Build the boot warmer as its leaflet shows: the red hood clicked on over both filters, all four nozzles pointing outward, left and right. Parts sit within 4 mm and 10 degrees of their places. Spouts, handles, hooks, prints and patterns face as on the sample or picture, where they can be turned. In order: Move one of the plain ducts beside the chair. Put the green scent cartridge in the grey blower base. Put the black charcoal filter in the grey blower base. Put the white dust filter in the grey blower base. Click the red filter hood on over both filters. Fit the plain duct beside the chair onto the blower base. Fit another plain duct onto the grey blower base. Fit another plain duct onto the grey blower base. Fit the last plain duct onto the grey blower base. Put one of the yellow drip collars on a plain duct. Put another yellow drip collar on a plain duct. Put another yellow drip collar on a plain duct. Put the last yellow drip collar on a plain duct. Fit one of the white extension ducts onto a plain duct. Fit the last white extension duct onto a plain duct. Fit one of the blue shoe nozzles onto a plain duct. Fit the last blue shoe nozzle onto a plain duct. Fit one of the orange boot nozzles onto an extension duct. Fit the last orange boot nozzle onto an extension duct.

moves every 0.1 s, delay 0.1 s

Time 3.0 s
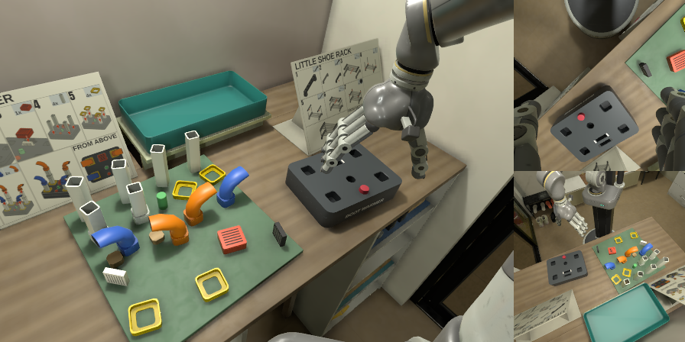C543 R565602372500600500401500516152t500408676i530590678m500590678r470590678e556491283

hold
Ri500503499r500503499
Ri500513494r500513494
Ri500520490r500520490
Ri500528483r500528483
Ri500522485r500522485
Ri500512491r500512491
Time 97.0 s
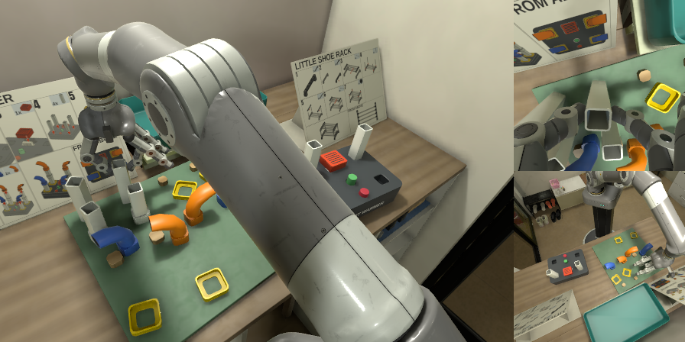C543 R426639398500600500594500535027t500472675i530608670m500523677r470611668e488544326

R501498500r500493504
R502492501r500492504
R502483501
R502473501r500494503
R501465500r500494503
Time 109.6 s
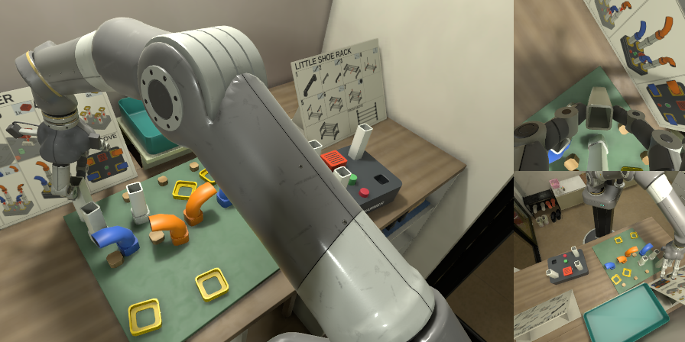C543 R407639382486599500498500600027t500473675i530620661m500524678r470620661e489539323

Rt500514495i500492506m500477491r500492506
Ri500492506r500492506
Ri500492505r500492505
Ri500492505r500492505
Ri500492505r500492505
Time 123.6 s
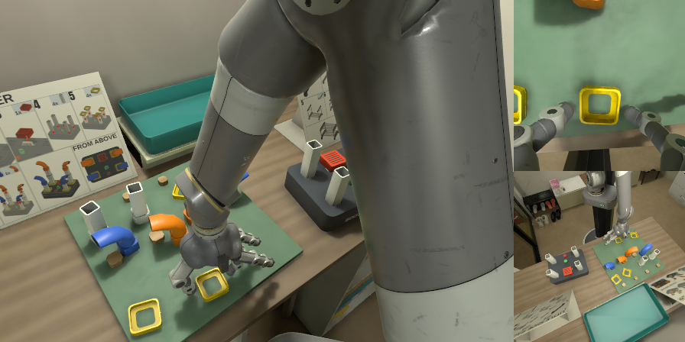C543 R488662339500600499587500549069t500453676i530624657m500545678r470624657e516505305

R500507499
R500504499
hold
hold
hold
Rt500508500m500492500
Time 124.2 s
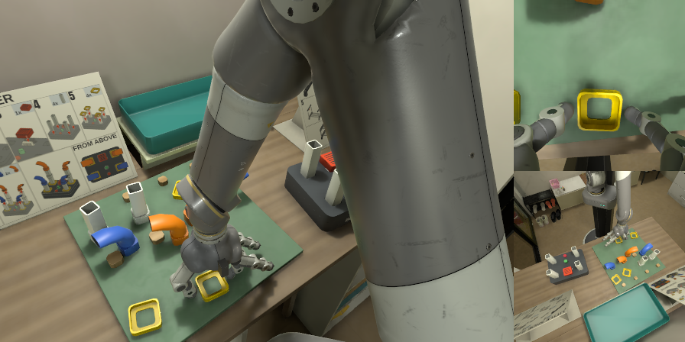C543 R488664339500600500587500549069t500453676i530624657m500545678r470624657e515506306

Rt500502500m500497500
Rt500505499i500495504m500493499r500496503
Rt500505500i500501500m500495500r500500499
Rr500501499
Rt500500501m500500501
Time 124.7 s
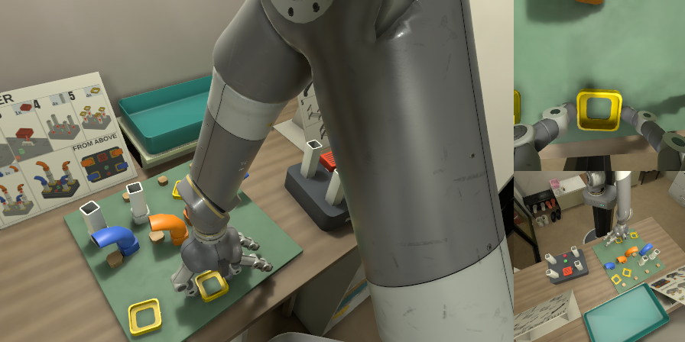C543 R488664339500600500587500549057t500459676i530623658m500539678r470623658e515506306

Rt500502500i500499501m500495500r500499501
Rt500505499i500493506m500491498r500493506
Rr500493506
Rt500507499i500492506m500490498r500492506
Ri500492506r500492506
Ri500492506r500492506
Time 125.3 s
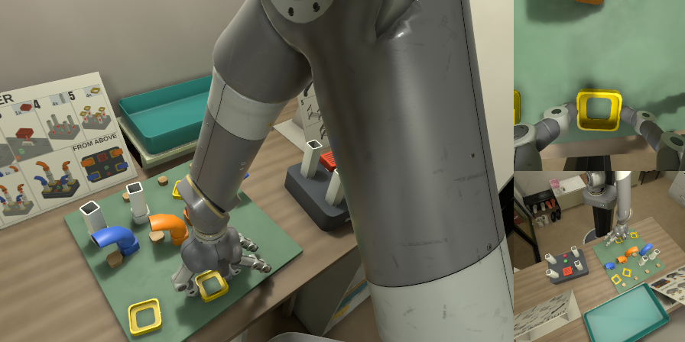C543 R488664339500600500587500549055t500459676i530616664m500537678r470616664e515506306

Ri500492505r500492505
R500496500i500492505r500492505
R500489500i500492505r500492505
R500480500i500492505r500492505
R501471500i500492504r500492504
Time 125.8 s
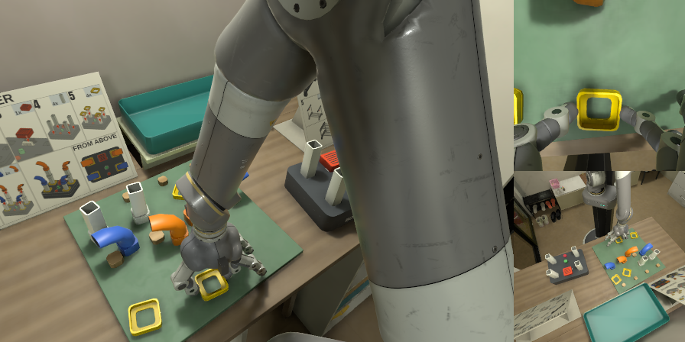C543 R488661339500600500587500549055t500459676i530604672m500537678r470604672e518503303

R503464502
R507458504i500496502r500495502
R515457510i500496501r500496502
R526462517
R535469523
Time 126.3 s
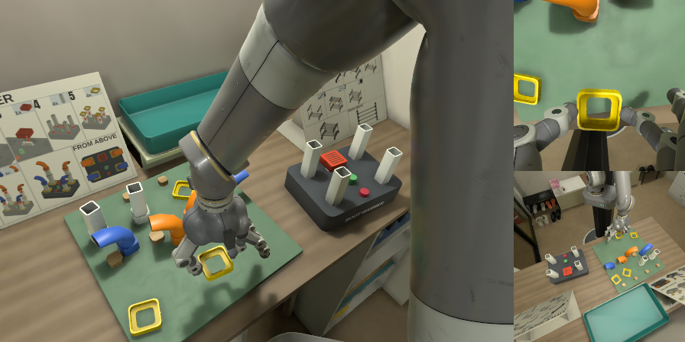C543 R493639342500600500587500549055t500459676i530595676m500537678r470596676e532494290

R540475527
R542478528
R542480528
R542483528
R543485528
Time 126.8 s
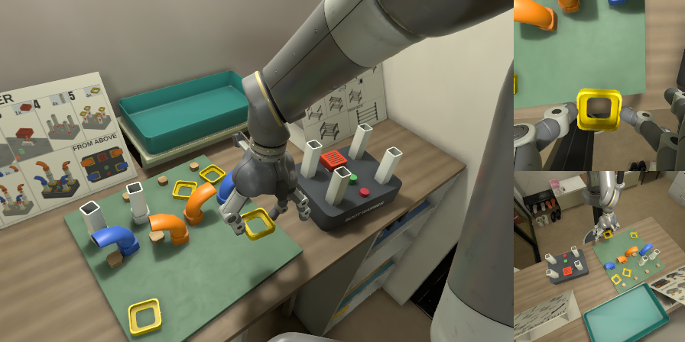C543 R517625359499600499587501549055t500459676i530594676m500537678r470594677e540492288

R544485528
R543486528
R543487529
R544488529
R544488528
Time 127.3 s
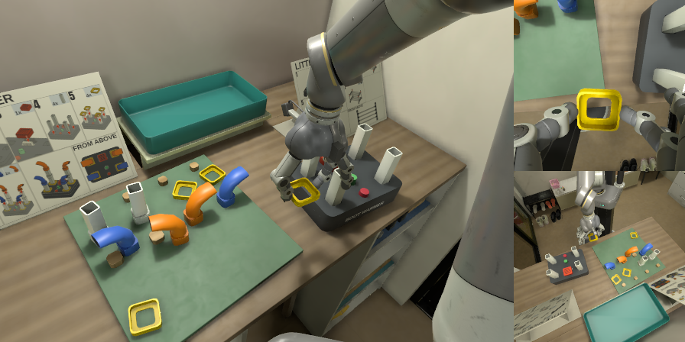C543 R540618376500600499587501549055t500459676i530594676m500537678r470594677e544494294

R544488528
R544488529501499500500
R544489529
R544490529
R544490529
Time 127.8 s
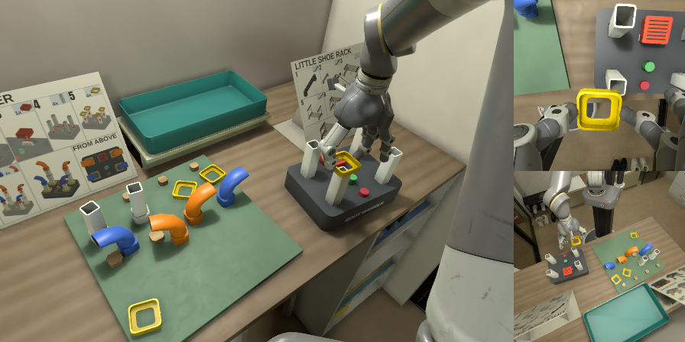C543 R562612391499600500587501550055t500459676i530594676m500537678r470594677e549498306

R544491529
R545493528
R545495529
R545497529
R543503528
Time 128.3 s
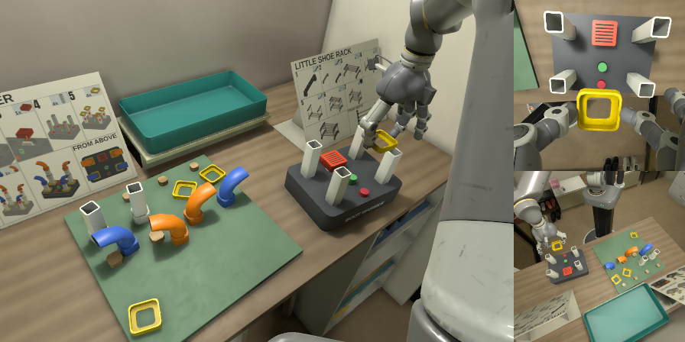C543 R586608408499600500587501550055t500459676i530594676m500537678r470594677e557508321

R540511526
R529520519
R514528509
R503528502
R499522500
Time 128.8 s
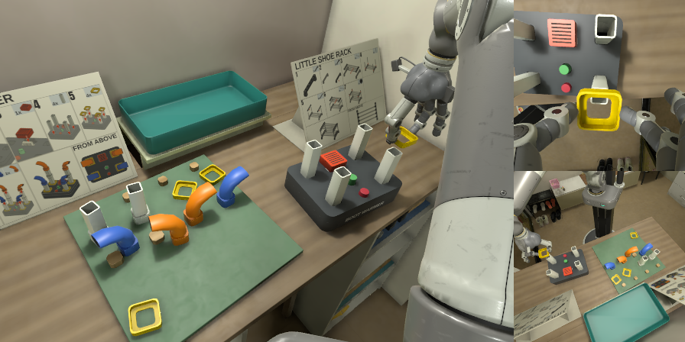C543 R601618418499600499587501550055t500459676i530594676m500537678r470594677e564519333

R499514500
hold
hold
R500499499
hold
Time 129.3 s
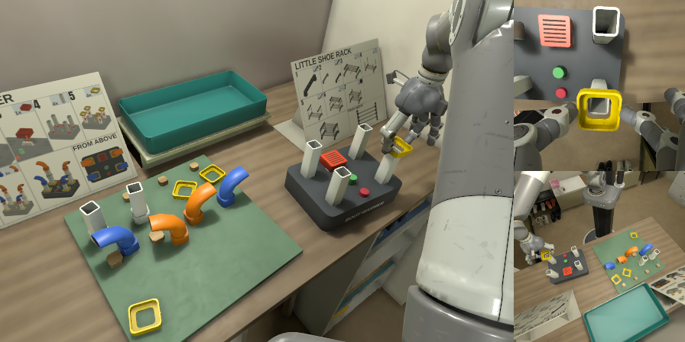C543 R601623418500600500587500550055t500459676i530594676m500537678r470594677e564519333

R500500500
hold
R499502500
R500504500499499500500
R500505500
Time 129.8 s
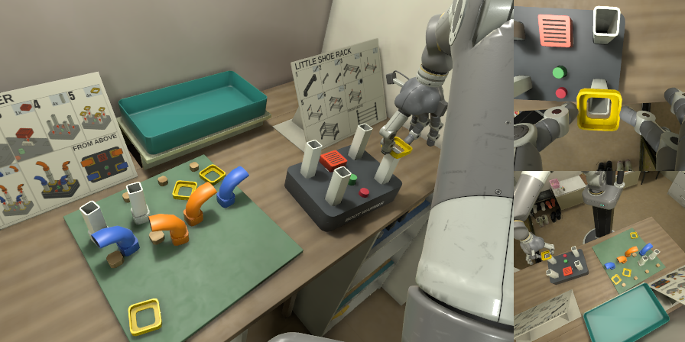C543 R601623418500600500586501551055t500459676i530594676m500537678r470594677e564520334

R500505500
R500505500
R500504500
R500504500
R500504499
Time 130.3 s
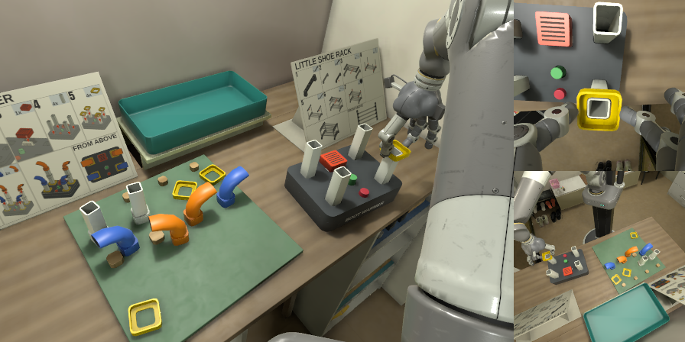C543 R601626418500600499586501551055t500459676i530594676m500537678r470594677e564521335

R500503499
hold
hold
hold
R500505500
R500510500
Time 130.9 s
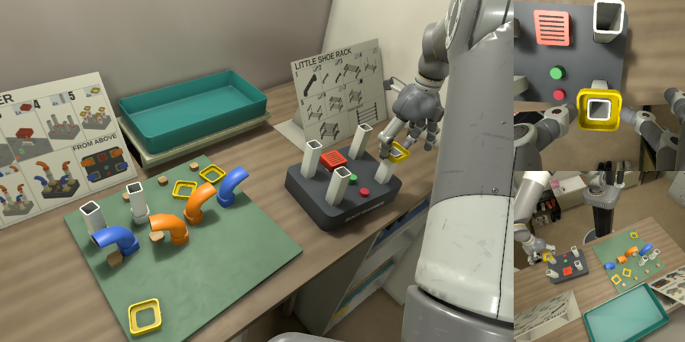C543 R601628418500600499586501551055t500459676i530594676m500537678r470594677e564521335

R500516500
R500519501
R500523500
R500525500
R500525500
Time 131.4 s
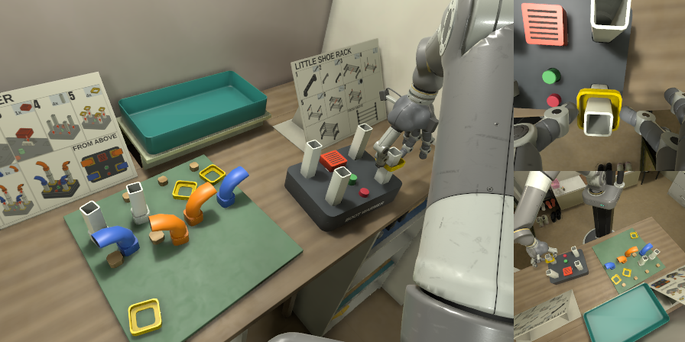C543 R601638418500600499586501551055t500459676i530594676m500537678r470594677e565525338

R500524500
R500520499
R501516499
R501512500
R500508500
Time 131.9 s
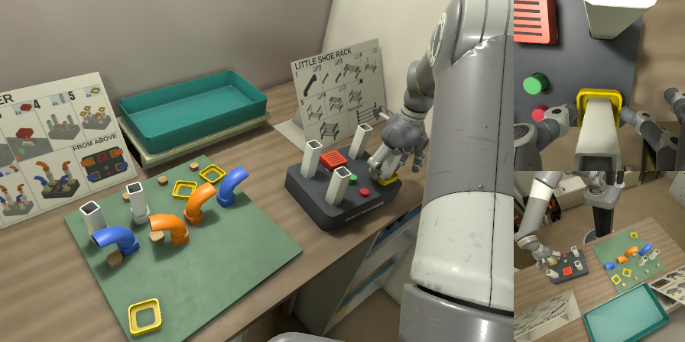C543 R601649418500600499586501551055t500459676i530594676m500537678r470594677e566530342

R500504500
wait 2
Rt500503499m500496499
Rt500500501m500499500
Rt500498500m500501500
R500499500t500497500m500503500
R500492500t500496500m500504500
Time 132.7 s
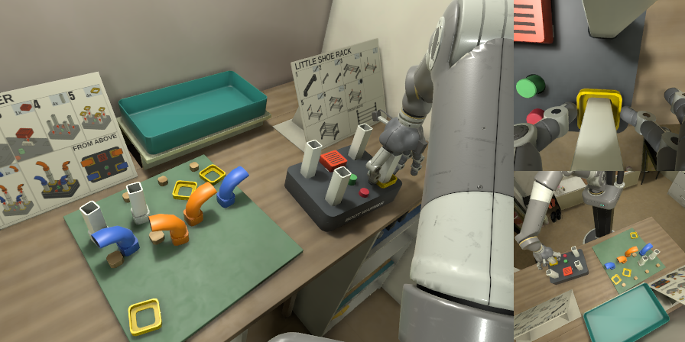C543 R601650418500600499586501551058t500457676i530594676m500539678r470594677e566530342

R500483500t500495500i500509496m500506500r500509496
R500473500i500519490r500517491
R500466500r500517490
R500459501i500519488r500516489
R498454500i500513491r500514489
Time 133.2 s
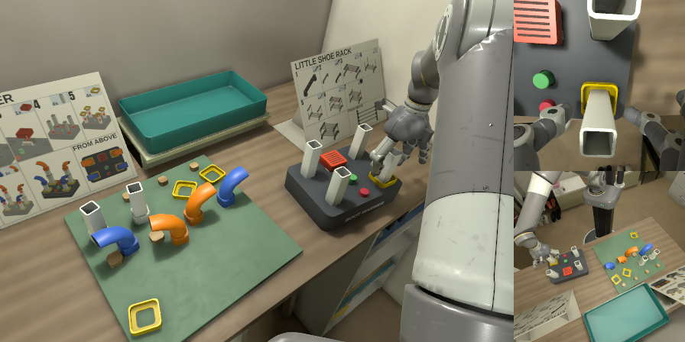C543 R601637418500600500586500551068t500453676i530611667m500545678r470610668e565523337

R490454494i500510492r500512491
R480458487
R468469480499501500500i500502498
R460481475i500504496r500501499
R457490472499501500500
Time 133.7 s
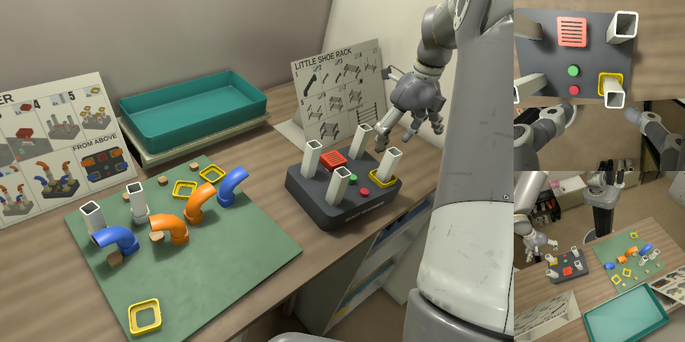C543 R588615410500600500587500550069t500453676i530621660m500545678r470624657e557510324

R456495471499501500500
R455499471499502500500i500503497
R455501472r500502498
R455503472499501501500
R455504472500502501500i500503497
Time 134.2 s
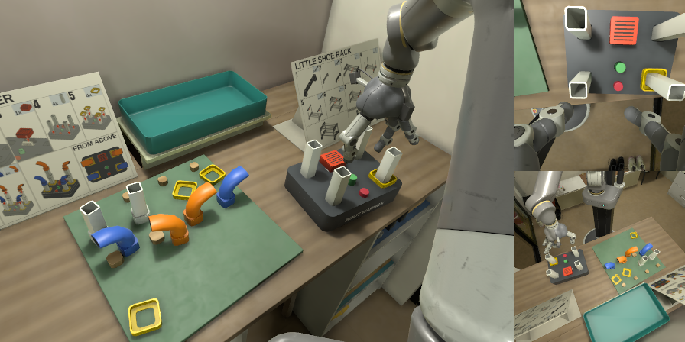C543 R567614395500600500588500548069t500453676i530620661m500545678r470623659e548499308

R455506472r500503497
R455506472499501500500
R456507472499502500500i500503497
R456507473
R456507472500502500500i500503497
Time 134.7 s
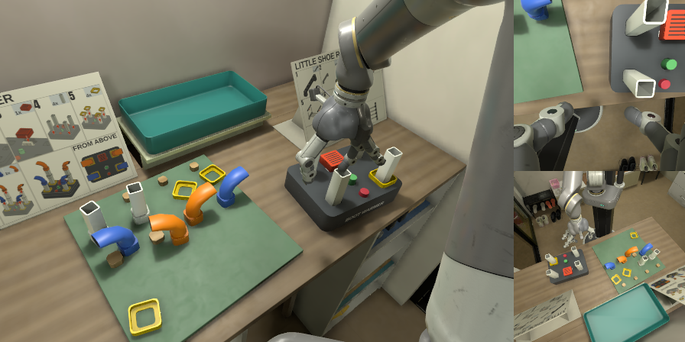C543 R542618378500600500590500544069t500453676i530619662m500545678r470622659e543494295

R456508472i500506494
R455508472499501501500i500507494
R456508472499502501500
R456507472500502501500i500504497
R456507472500502500500i500503497
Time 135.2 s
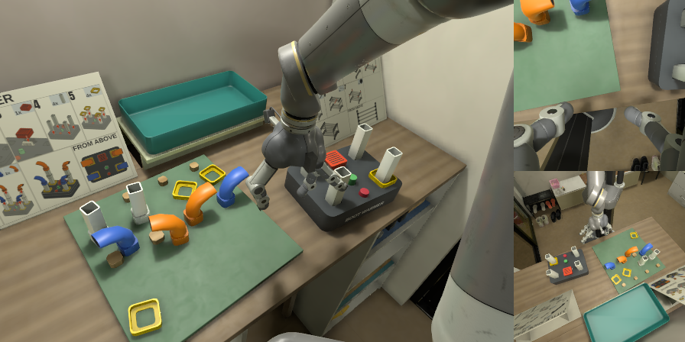C543 R518622362500600500591500541069t500452676i530623659m500545678r470622659e540492287

R456508472
R456508473500501501500
R456509472500502501500
R456509472
R456510472500501501500
